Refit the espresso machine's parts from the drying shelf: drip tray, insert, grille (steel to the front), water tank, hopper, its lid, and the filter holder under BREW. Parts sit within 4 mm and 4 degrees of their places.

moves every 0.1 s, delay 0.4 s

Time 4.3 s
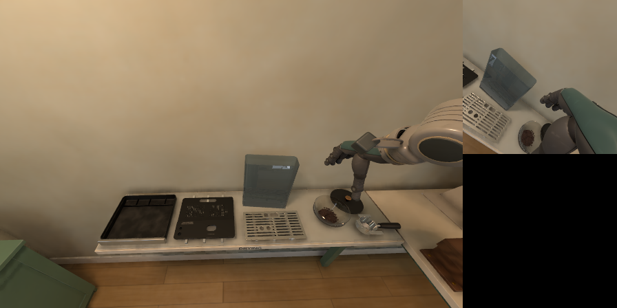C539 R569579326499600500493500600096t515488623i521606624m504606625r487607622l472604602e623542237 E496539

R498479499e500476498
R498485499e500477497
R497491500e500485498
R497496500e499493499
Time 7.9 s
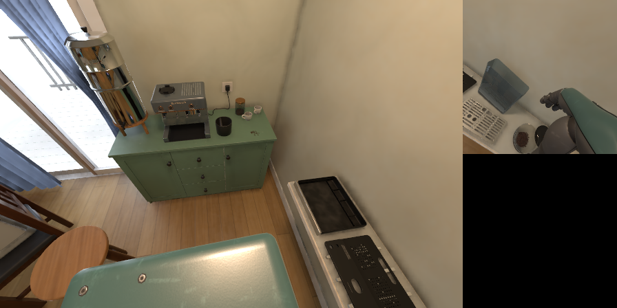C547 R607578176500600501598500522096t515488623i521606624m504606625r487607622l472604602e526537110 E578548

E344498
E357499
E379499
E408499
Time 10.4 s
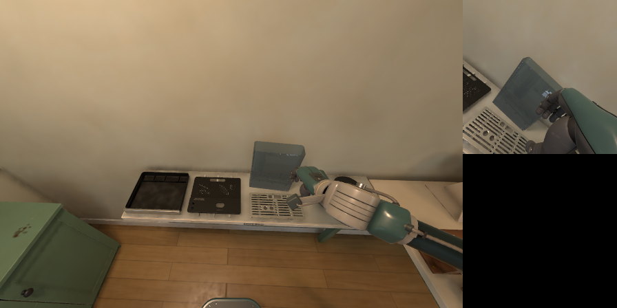C547 R549622324497598521494478597048t515515624i521578626m504579625r488578622l473580609e622574242 E500547

R474544500507498500500t502525494i500488497m500495498
R474545501507499500500t500502500i500499500m500499500
R473545501507499500500t499492501i500504500e471534487
R474542500507498500500t499486503e473528489
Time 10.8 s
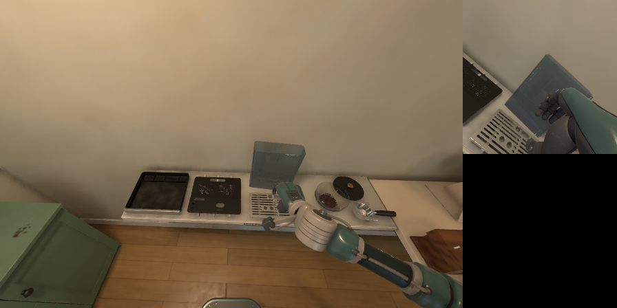C547 R538641325497595531491469595040t515519624i521573625m504574625r488574622l472576609e613597241 E500547

R484526499
hold
hold
hold
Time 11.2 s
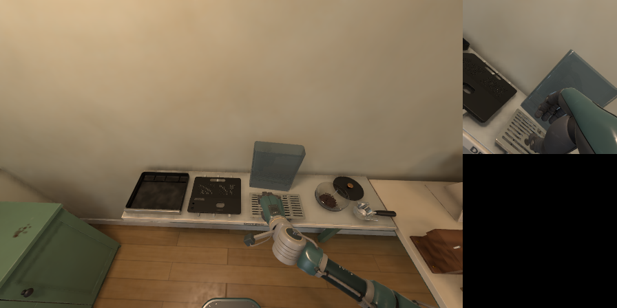C547 R527661325496592540489460591032t515524624i521571625m504573625r488574622l472576609e600614236 E500547

hold
hold
R498499500501500500500
hold
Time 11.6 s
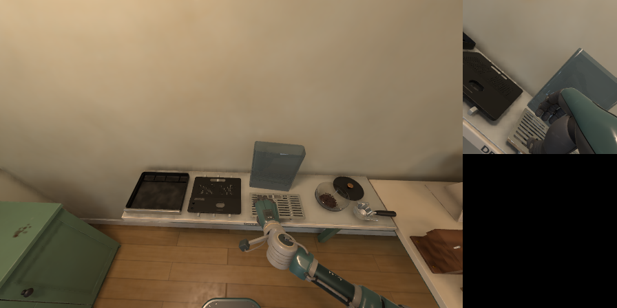C547 R525665325495591542488458590037t515521624i521573625m504573625r488574622l472576609e596618234 E500547

R499499499
hold
R499499499
hold
B500503500
B500510499
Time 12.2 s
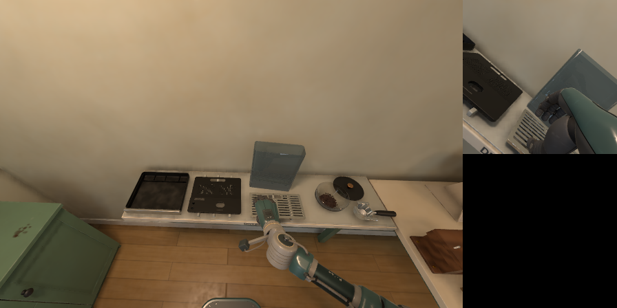C547 R524665325495590542488457590037t515521624i521573625m504573625r488574622l472576609e596618234 E500547

B500522499
B500534498
B499545498
B499553498
B499560497
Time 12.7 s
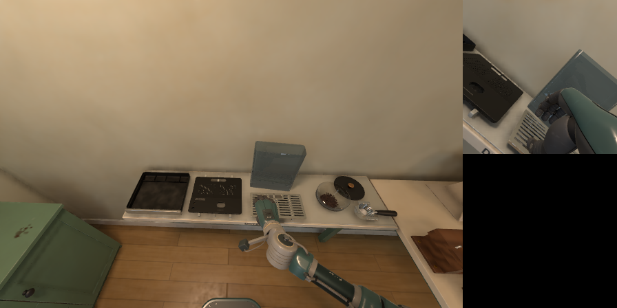C547 R524665325495590542488457590037t515521624i521573625m504573625r488574622l472576609e596618234 E500547

B500564497
B500566497
B500566497
B500565497
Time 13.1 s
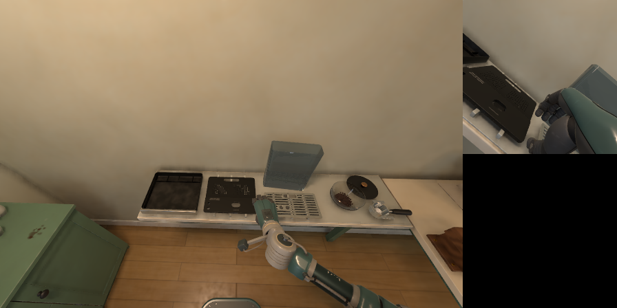C547 R523664325495590542488457590037t515521624i521573625m504573625r488574622l472576609e598619234 E500547

B499561497
B499555497
B499547497
B500538498
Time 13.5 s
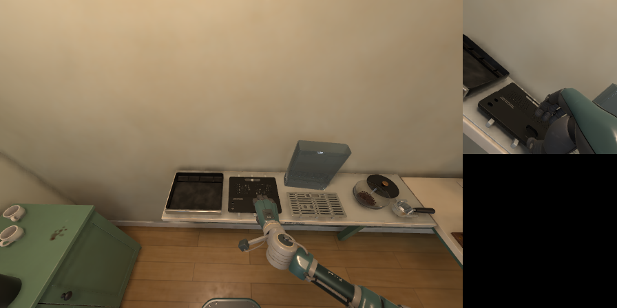C547 R524665325495590542488457590037t515521624i521573625m504573625r488574622l472576609e600618234 E500547

B500528499
B500516500
B500507500
B502510499
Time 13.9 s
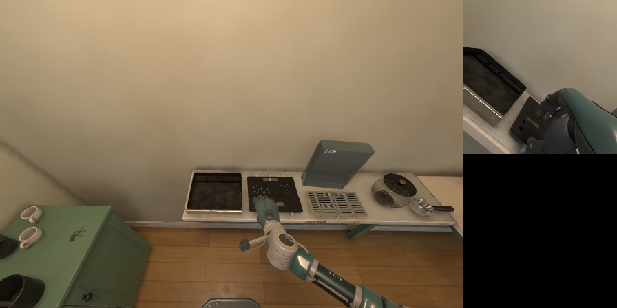C547 R525665325495590542488457590037t515521624i521573625m504573625r488574622l472576609e599618234 E500547

B506524498
B510541497
B512552497
B513557497
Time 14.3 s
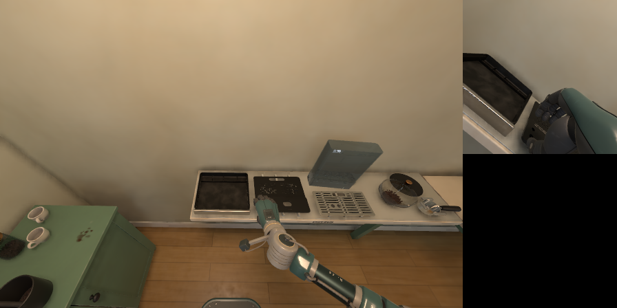C547 R525665325495590542488457590037t515521624i521573625m504573625r488574622l472576609e597618234 E500547

B513556497
B512549497
B509537498
B505522499
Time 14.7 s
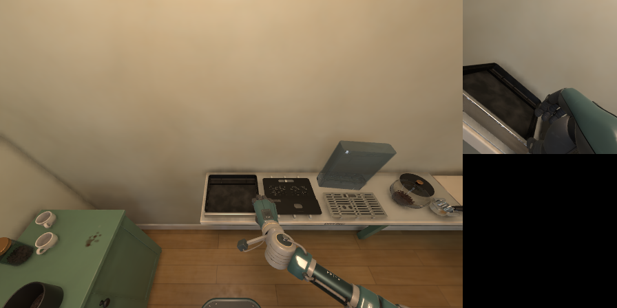C547 R523664325495590542488457590037t515521624i521573625m504573625r488574622l472576609e598619233 E500547

hold
hold
hold
hold
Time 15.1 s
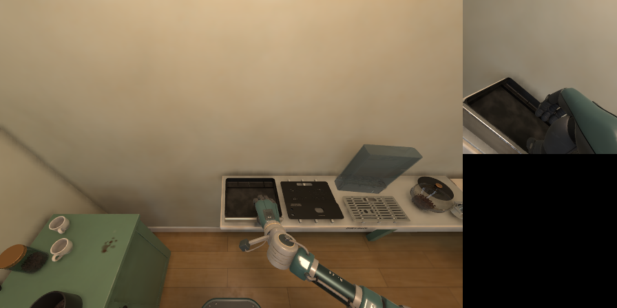C547 R526665325495591542488457590037t515521624i521573625m504573625r488574622l472576609e599618233 E500547

hold
hold
hold
hold
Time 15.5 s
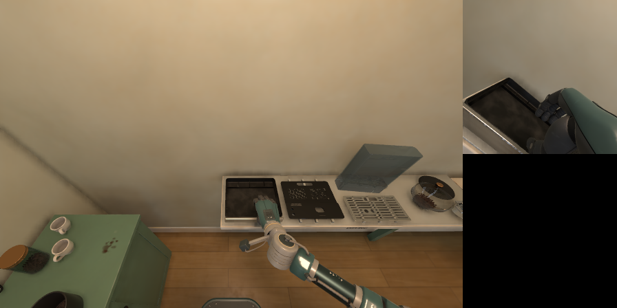C547 R524665325495590542488457590037t515521624i521573625m504573625r488574622l472576609e595618234 E500547

hold
hold
R498515497
R496529496500499500500
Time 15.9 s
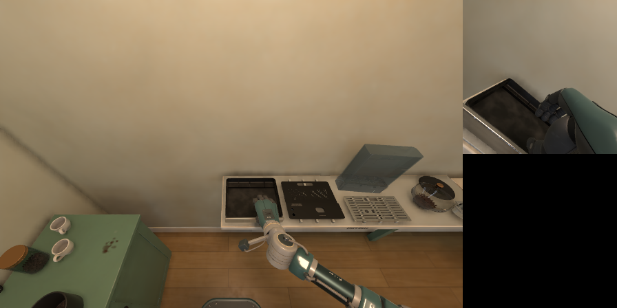C547 R524665325495590542488457590037t515521624i521573625m504573625r488574622l472576609e596618234 E500547

R496532496
R498527497
R499522498500500501500
R499517499e495503499
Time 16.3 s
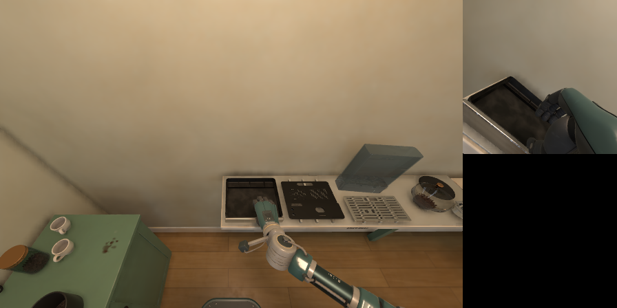C547 R524669325495591542488458590037t515521624i521573625m504573625r488574622l472576609e595619233 E500547

R499510499
hold
hold
Rt500502500i500499500m500498500r500497500l500497500
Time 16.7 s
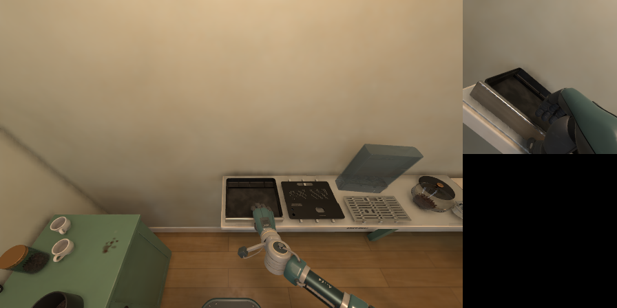C547 R523680324494591542488458590037t515521624i521573625m504573625r488574622l472576609e591622230 E500547

Rt500504500i500496500m500495500r500495500l500495500
Rt500504500r500495500l500495500
Rt500503500i500496500m500495500r500495500l500495500
Rt500503500i500497500m500495500r500495500l500495500
Ri500496500m500495500r500495500l500495500
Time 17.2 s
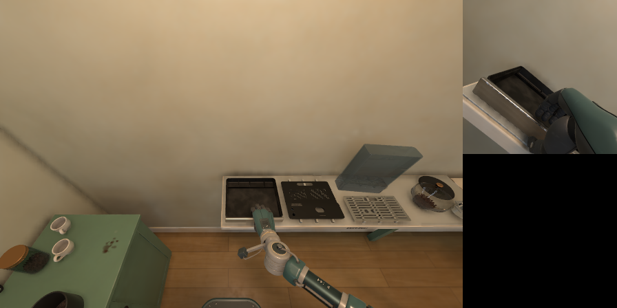C547 R523681324494591542488458590034t515523624i521572625m504572625r488573622l472574609e590623230 E500547

Rt500498500m500495500r500495500l500495500
R499500500i500496500m500495500r500495500l500495500
Ri500497500m500495500r500495500l500495500
Ri500496500m500495500r500495500l500495500
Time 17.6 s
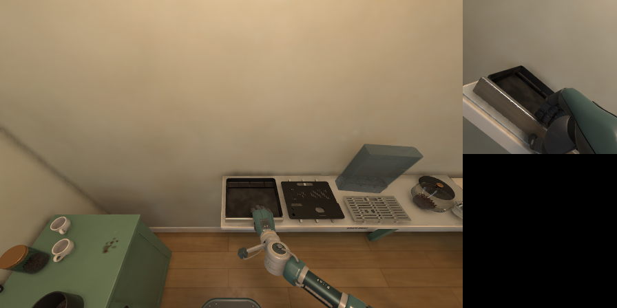C547 R523682324494591542488458590024t515527624i521568625m504566625r488566622l472568609e590623230 E500547

Ri500496500m500495500r500494500l500495500
Ri500496500m500495500r500494500l500495500
Ri500496500m500495500r500494500l501494500
Ri500496500m500495500
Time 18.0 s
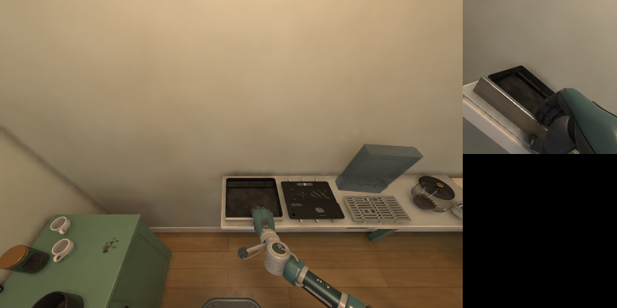C547 R523682324494591542488458590019t515527624i521563625m504559625r488560622l472562609e590623230 E500547

Ri500496501
Ri500496501l500500499
Ri500495500m500500499l500501500
Rt500508499i500495498m500497499r500496500l500499500
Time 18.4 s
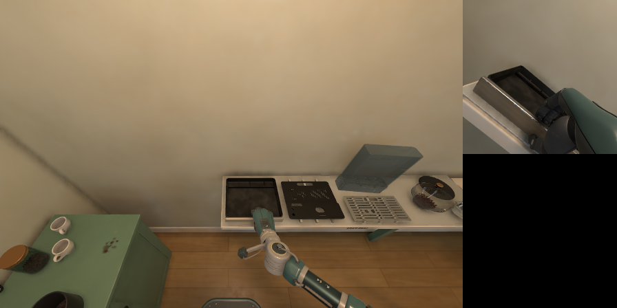C547 R523682324494591542488458590014t515527624i521558625m504554625r488553622l472555609e590623230 E500547

Rt502524493i499488494m500493496l500499500
Rt504537485i499482491m501489495l501498499
Rt505540482i498480490m501488494r501492496l501497499
Rt505539481i500479489m501487493l501498499
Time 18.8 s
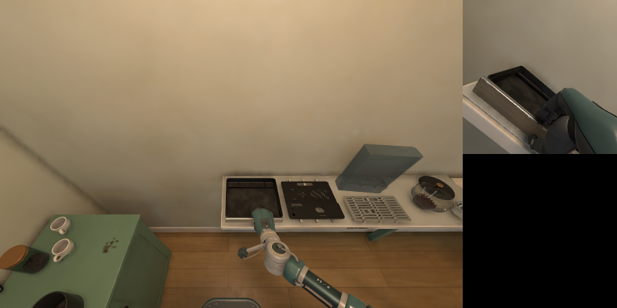C547 R523682324494591542488458590012t515526624i521554626m504552625r488551622l472555609e590623230 E500547

Rt505538482i502478490m502486493r502491496
Rt503538482i499478489l500499500
hold
R499499500
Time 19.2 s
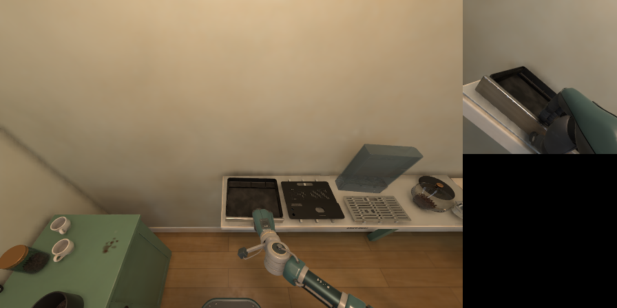C547 R523682324494591542488458590007t516530624i519553625m503551625r487549622l472553609e590623230 E500547

R499495500
R499490498
R499485492
R499483485t500539481r501496498l500499500
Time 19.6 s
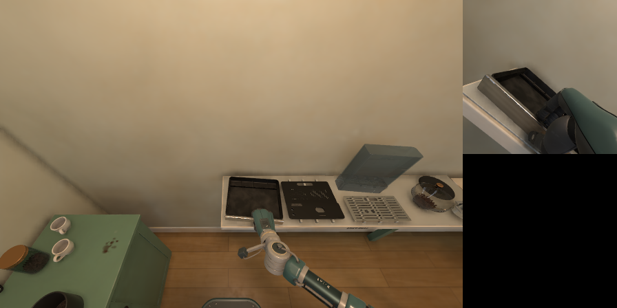C547 R523682324494591541488458590006t517530624i520553625m502549625r487548622l473552609e590623231 E500547

R499482480
R499482479
R498483479
R498485481t499539481l500499500
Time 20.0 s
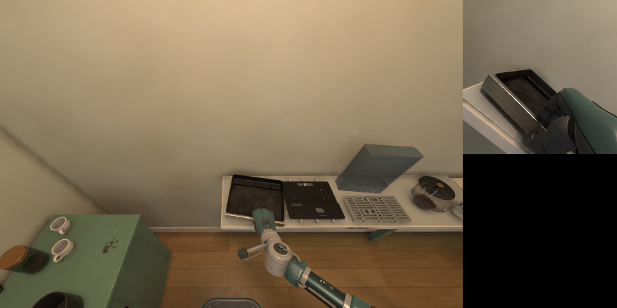C547 R523678322494591541488458590006t518530624i520554625m502548625r488546621l472552609e591622230 E500547

R499490488e507494495
hold
hold
Rt498539481m503488493l500499500
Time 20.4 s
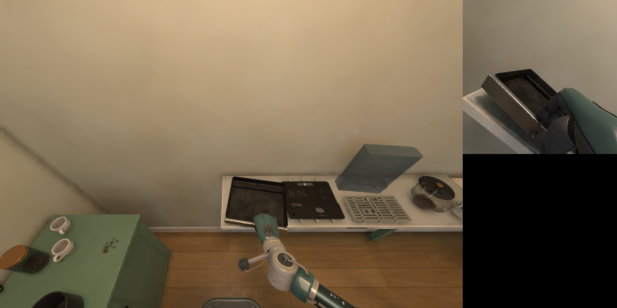C547 R523671314494591542488458590006t518530624i520554625m502548625r487546621l473551609e595618225 E500547

hold
hold
R499499498
R499500498
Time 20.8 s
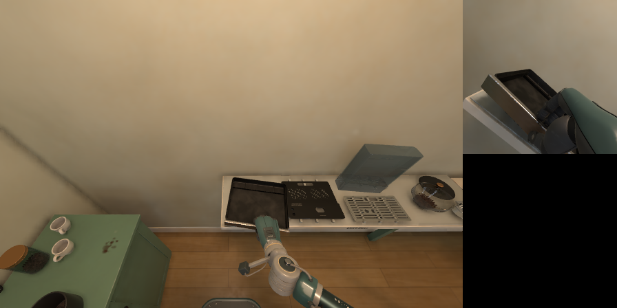C547 R523669312494591542488458590006t518530624i520554625m502548625r487546621l473550609e597617223 E500547

Rt497539481m500488493l500499500
hold
hold
Rt497539481m502487492l500499500 B499500502
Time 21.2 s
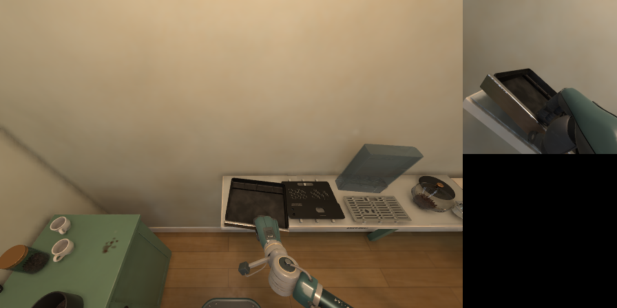C547 R523669311494591542488458590006t518530624i520553625m505549626r487546622l473549609e597617223 E500547

B497501509
B494502520
B491503532
Rt496539481i499478489m500488492l501499499 B487503542
